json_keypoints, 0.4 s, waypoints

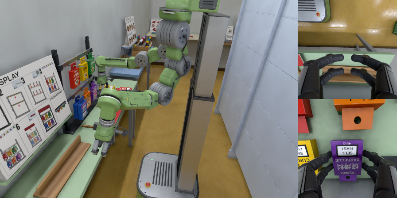R 574 -217 20, 0 0 -100, -2 100 0, 72, tips 18 -43 146, 18 44 147, -18 44 147, -18 -45 147. L 322 482 112, 17 0 -99, 0 100 0, 15, tips 18 15 130, 18 -15 131, -18 -15 131, -18 16 131. Base. Camera 75 1075 698, 9 -88 -47, -99 -14 6
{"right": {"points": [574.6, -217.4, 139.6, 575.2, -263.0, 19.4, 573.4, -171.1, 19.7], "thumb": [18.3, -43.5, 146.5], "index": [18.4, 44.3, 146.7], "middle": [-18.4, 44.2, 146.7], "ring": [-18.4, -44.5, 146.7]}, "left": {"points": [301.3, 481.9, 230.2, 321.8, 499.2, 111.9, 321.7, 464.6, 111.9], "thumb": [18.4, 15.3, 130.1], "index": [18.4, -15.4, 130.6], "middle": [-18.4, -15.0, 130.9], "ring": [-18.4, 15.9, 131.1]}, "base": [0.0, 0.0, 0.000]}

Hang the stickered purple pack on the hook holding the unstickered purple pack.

{"right": {"points": [574.6, -217.4, 139.6, 575.0, -253.1, 19.5, 573.6, -181.1, 19.7], "thumb": [18.3, -29.1, 144.5], "index": [18.4, 25.1, 144.2], "middle": [-18.4, 24.6, 143.7], "ring": [-18.4, -24.0, 143.8]}, "left": {"points": [301.1, 481.9, 230.3, 321.7, 498.9, 112.1, 321.6, 464.7, 112.0], "thumb": [18.4, 15.2, 130.1], "index": [18.4, -15.5, 130.5], "middle": [-18.4, -15.1, 130.9], "ring": [-18.4, 15.5, 131.0]}, "base": [0.0, -0.1, 0.000]}
